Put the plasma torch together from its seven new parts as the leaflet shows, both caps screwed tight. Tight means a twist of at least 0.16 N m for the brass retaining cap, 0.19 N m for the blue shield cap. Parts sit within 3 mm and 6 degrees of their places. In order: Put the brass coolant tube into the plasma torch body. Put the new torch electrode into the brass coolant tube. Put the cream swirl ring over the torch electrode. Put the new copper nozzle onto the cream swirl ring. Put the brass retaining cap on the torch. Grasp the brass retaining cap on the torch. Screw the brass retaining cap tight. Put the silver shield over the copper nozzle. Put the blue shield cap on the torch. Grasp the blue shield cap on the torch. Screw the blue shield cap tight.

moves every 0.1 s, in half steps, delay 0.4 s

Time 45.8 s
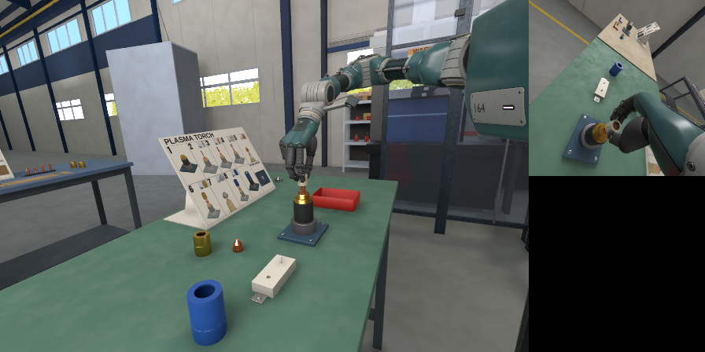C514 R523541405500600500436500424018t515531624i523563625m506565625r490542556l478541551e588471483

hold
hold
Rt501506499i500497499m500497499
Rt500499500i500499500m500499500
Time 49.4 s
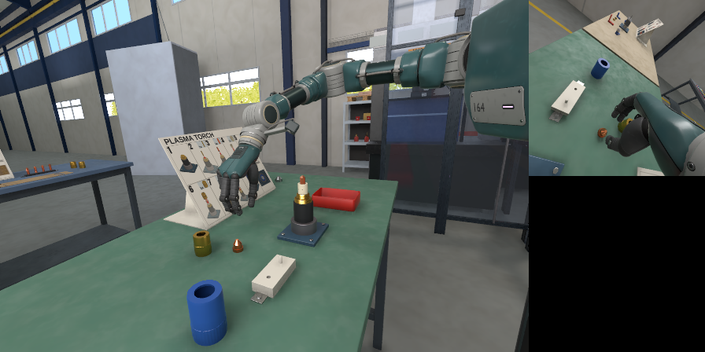C514 R483554388501600500439500421034t515522625i523572625m506571625r490540566l478539560e553480458

R501506498500498500500
hold
hold
hold
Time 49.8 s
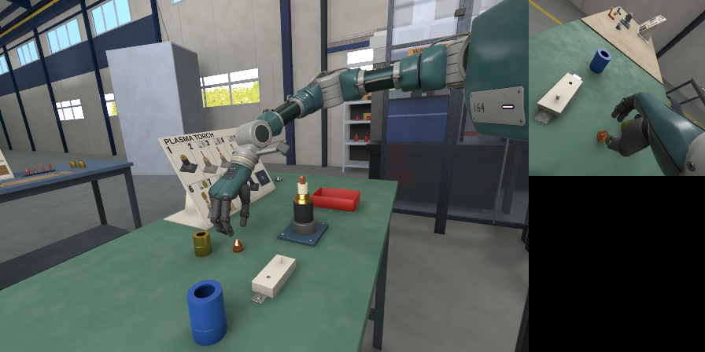C514 R480562386500600499438500421034t515522625i523572625m506571625r490540566l478539560e552485455

R504508502
R504520506
R502530510502500501500
R503536508e498518495
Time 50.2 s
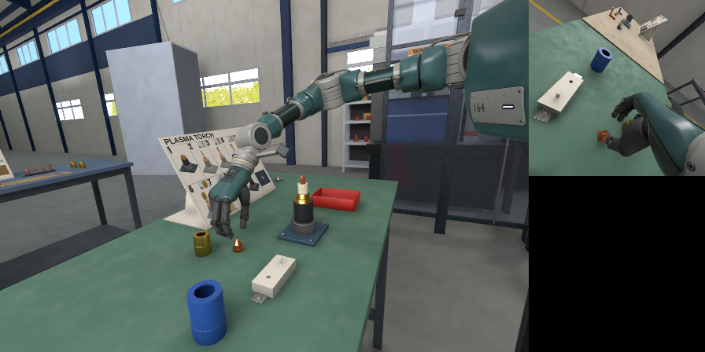C514 R480563386500600499439500421034t515522625i523572625m506571625r490540566l478539560e552486455

R503534504
R503526499
R502516496
R501506498
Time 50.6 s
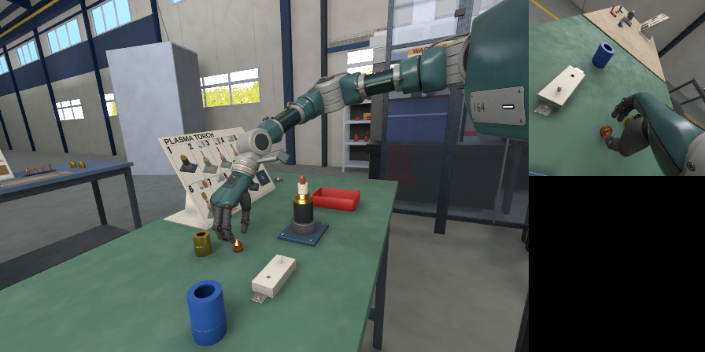C514 R480567388500600500439500421034t515522625i523572625m506571625r490540566l478539560e552488456

R501502498
hold
hold
Rt500504500i500498500m500497500
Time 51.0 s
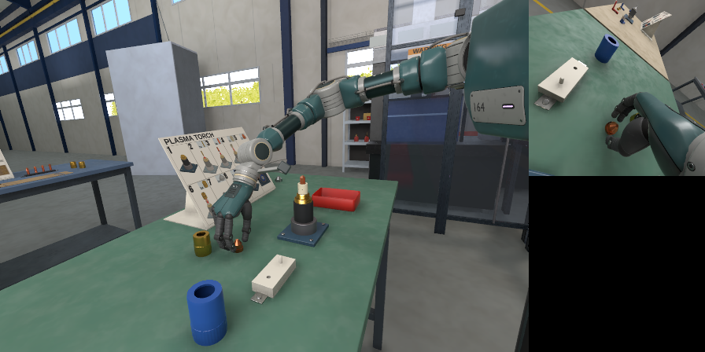C514 R480573389500600500439500421034t515522625i523572625m506571625r490540566l478539560e552491455

R504498497t500510500i500492500m500491500
Rt500513500i500489500m500488500
Ri500489500m500492500
Rt500505500i500495500m500494500
Rt500502499i500500499m500497499
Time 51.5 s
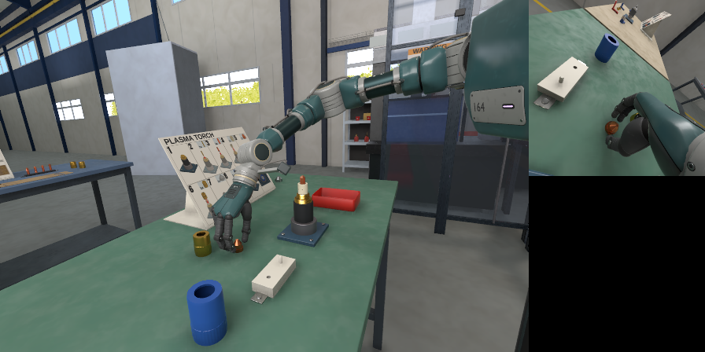C514 R480573389500600500439500421033t515523625i523571625m506571625r490540566l478539560e552491454

Rt501507498i500499499m500496498r500500499l501500499
Rt501512496i499497499m500494497r500500497l501500497
Rt501514496i499495499m499493497
Rr500500497l501500497
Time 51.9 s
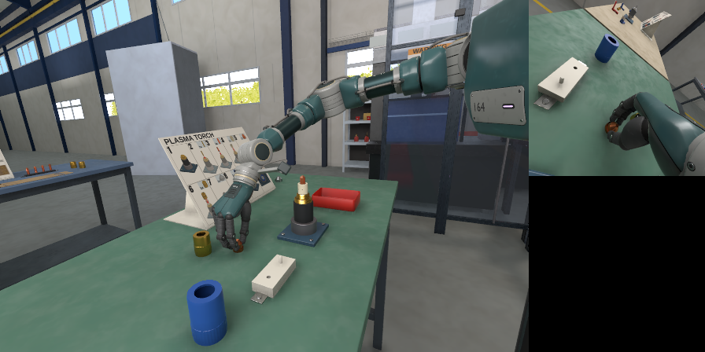C514 R480573389500600500439500421015t515531625i524561626m506562626r490540566l478539560e552491455

Rt501511496i499494498r500500497l501500497
Rm500493497r500500497
Rr500500497l500500498
R502498496r500500497l500500498
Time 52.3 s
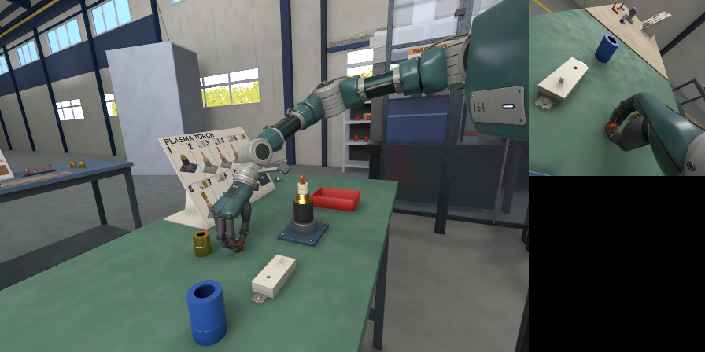C514 R480573389500600500439500421013t515533624i524562625m506562626r490540564l479539557e552491455

R502490496
R503476499r500501497l500501498
R504454500500498500500
R511434501500496500500
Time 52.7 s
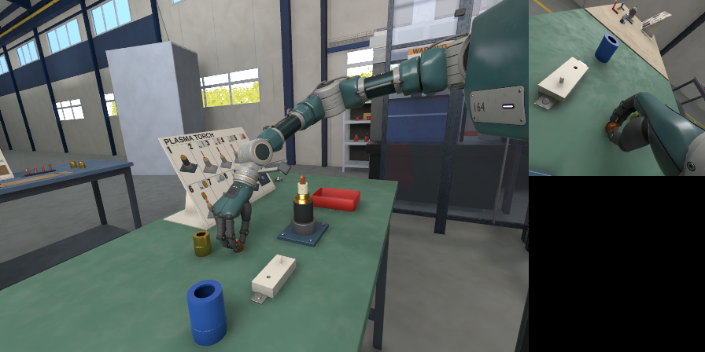C514 R480573389500600500439500421013t515533624i523561625m506561626r490540561l479539555e552491455

R526416506500492500500e519454529
R539404512500488500500r500501499l500501499
R554404517502486501500
R564412520500484500500e547456545
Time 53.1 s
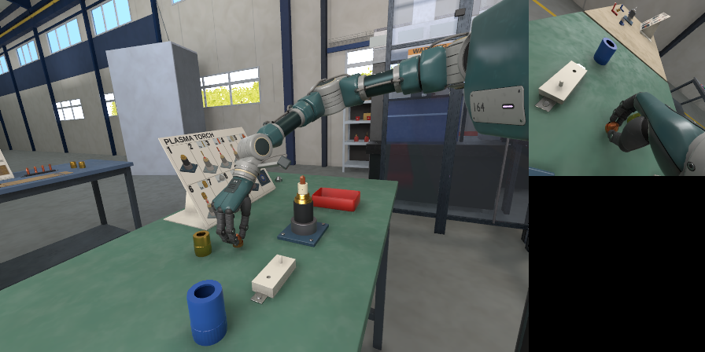C514 R480568389500600500440500420013t515533624i523561625m506561626r490540557l479540552e553489456

R574422525501484498500t500512497r499502499l500501500e553462546
R580428528501482498500
R588436530501480498500
R590446531500480500500
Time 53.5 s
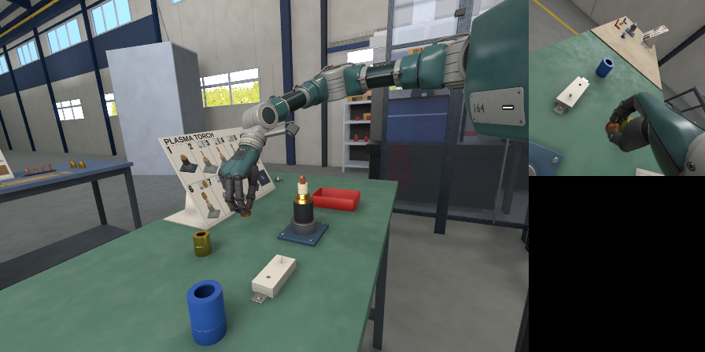C514 R489547392499600500447500415013t515533624i523561625m506561626r490541556l478541551e561476467

R584460528501480498500
R574472523501482498500e557498530
R555486516501484498500e541498520
R537496511499488497500e529504514
